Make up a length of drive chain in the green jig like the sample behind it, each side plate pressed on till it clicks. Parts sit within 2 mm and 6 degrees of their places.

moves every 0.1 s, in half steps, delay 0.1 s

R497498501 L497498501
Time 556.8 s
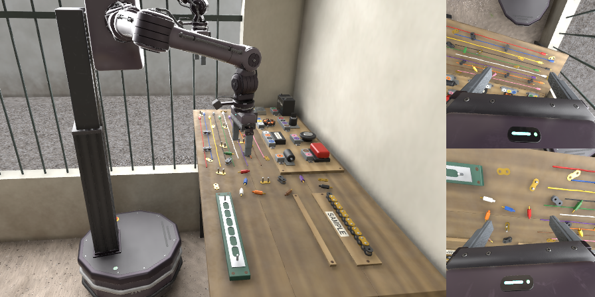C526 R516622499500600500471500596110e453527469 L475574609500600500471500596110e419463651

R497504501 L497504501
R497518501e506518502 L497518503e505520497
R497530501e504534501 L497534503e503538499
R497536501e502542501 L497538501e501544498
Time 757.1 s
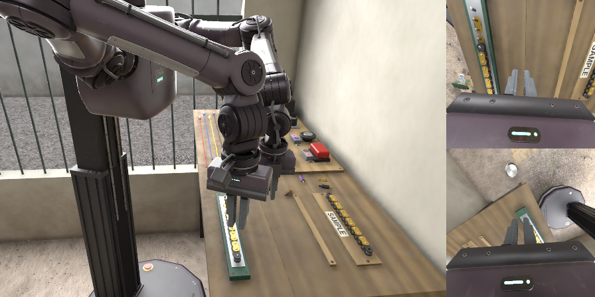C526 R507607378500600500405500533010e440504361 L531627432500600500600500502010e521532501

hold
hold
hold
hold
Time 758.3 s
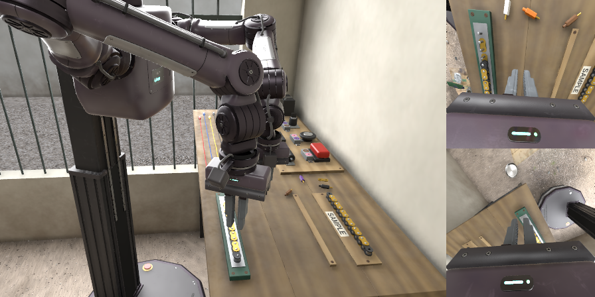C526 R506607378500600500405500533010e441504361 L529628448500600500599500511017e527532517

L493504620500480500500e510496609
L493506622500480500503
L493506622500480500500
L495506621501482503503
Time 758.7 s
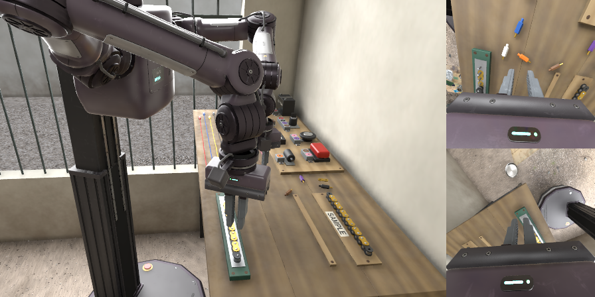C526 R506607378500600500405500533010e441504361 L528629478501600500596500528024e528532549

L495506621502482501500e471500611
L495506621500480500500e459498609
L495506621500480500500e448500611
L495506623500480500500e437502605
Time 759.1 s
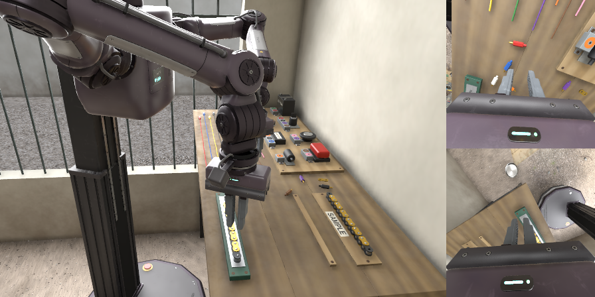C526 R506607378500600500405500533010e441504361 L527631501500600500591500540027e522532569

L493506622500480500500e423508603
L495506621502480501500e415514596
L495506621502480501500e406518586
L495504621500480500500e399518576
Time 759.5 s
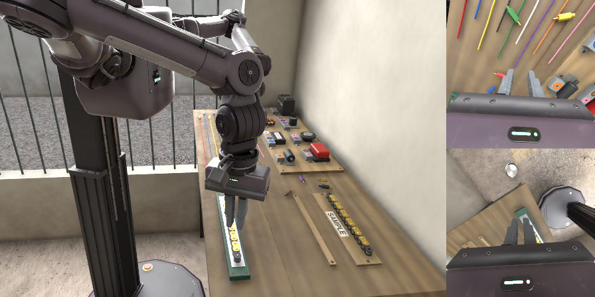C526 R506607378500600500405500533010e441505361 L526632528500600500584500554027e504534592

L493506620500480500500
L493506620503480499500
L494508618503480499500
L496506619500480500500
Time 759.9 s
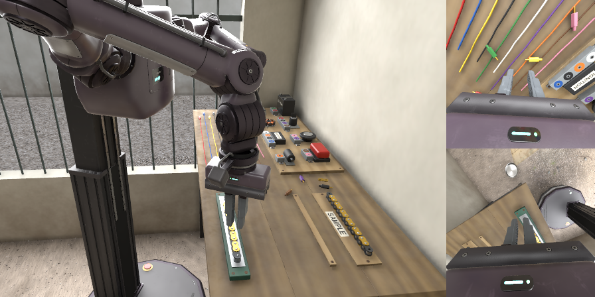C526 R506607378500600500405500533010e441504361 L524634558500600500574500568027e474540609

L496504619500480500500
L495506616502480501500
L495508610502482501500e456494506
L494508599501484498500
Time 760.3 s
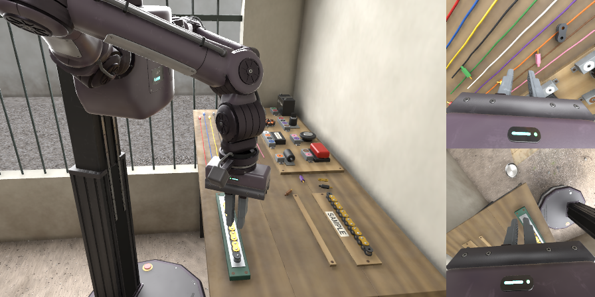C526 R506607378500600500405500533010e441504361 L523636584500600500563500578027e458541611

L495510585501486498500
L497512571502488501500
L497518554502490501500
L496522537500492500500
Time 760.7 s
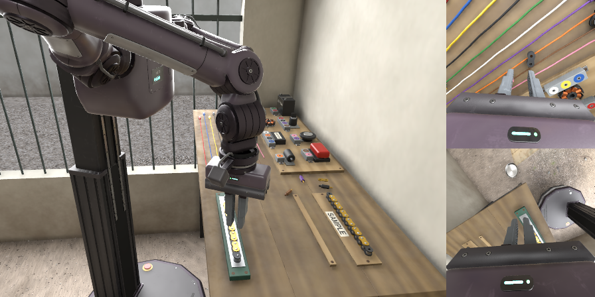C526 R506607378500600500405500533010e441504361 L522638601500600500555500583027e455541611

L497518520501494498500
L498512506
L498506499
L498502499
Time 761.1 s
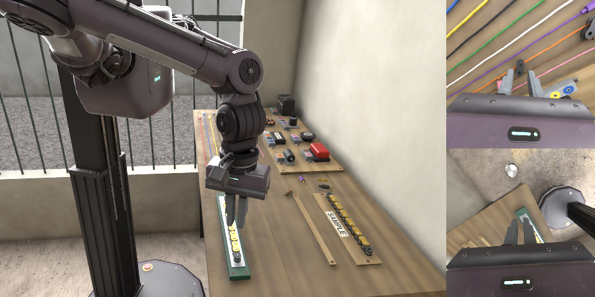C526 R506607378500600500405500533010e441504361 L522643606500600500551500586027e456540611

hold
hold
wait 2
L497498497
L497498495
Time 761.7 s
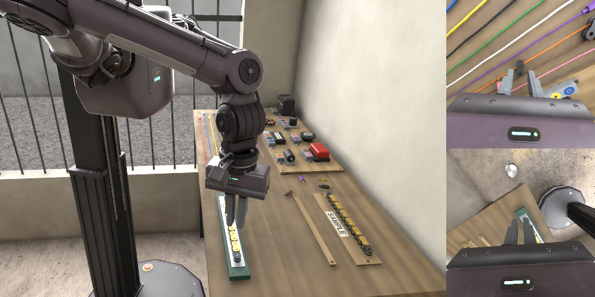C526 R506607378500600500405500533010e441504361 L522643606500600500551500586027e456540611

hold
L499498497
hold
hold
L498510499
